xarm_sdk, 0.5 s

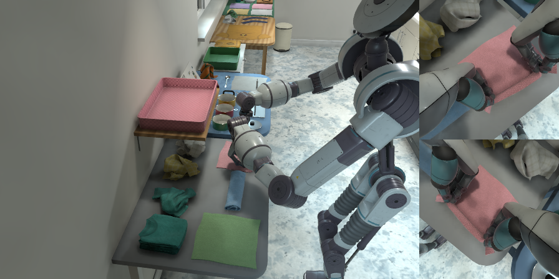R 478 -344 780, -63 -1 -77, 76 18 -63, 0, tips 21 46 154, 29 60 154, 4 60 154. L 495 -181 777, -64 0 -77, -76 17 63, 0, tips 22 -50 153, 31 -60 154, 5 -59 154. Base. Camera 456 1285 1892, 13 -82 -56, -99 -15 -1
right.set_servo_cartesian([478.2, -344.1, 780.0, -141.0, -6.1, 98.2])
right.set_gripper_position(0)
right.move_thumb(21.0, 45.5, 154.4)
right.move_index(29.4, 60.3, 154.1)
right.move_middle(4.4, 60.1, 154.0)
left.set_servo_cartesian([495.1, -181.0, 776.8, 140.7, -6.2, -97.3])
left.set_gripper_position(0)
left.move_thumb(21.9, -50.2, 153.2)
left.move_index(31.1, -60.4, 154.3)
left.move_middle(4.8, -59.0, 153.8)
base.move(0.0, 0.0, 0.0)

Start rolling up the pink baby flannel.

right.set_servo_cartesian([478.7, -344.5, 779.4, -141.0, -6.1, 98.2])
right.move_thumb(25.9, 81.0, 139.4)
right.move_index(27.9, 38.8, 144.3)
right.move_middle(6.6, 51.3, 149.7)
left.set_servo_cartesian([497.4, -179.6, 774.8, 140.7, -6.1, -97.3])
left.set_gripper_position(1)
left.move_thumb(25.8, -81.9, 138.6)
left.move_index(27.9, -39.5, 144.1)
left.move_middle(7.4, -49.7, 148.5)
base.move(0.1, 0.0, 0.0)
